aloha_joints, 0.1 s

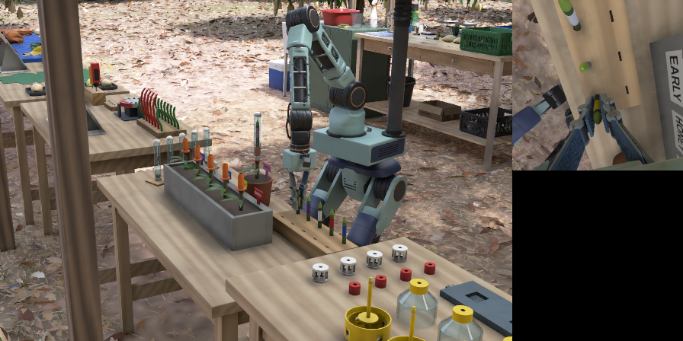R joints 8 36 31 123 -36 30 -25, 411 126 785, 0 0 -100, 97 -26 0, 11. Torso joints 305. Camera 1863 1502 1550, -64 -70 -31, -74 67 1
[0.141, 0.631, 0.537, 2.139, -0.634, 0.532, -0.438, 0.08, 0.305]

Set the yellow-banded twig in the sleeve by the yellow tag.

[0.177, 0.582, 0.581, 2.139, -0.583, 0.578, -0.464, 0.07, 0.305]
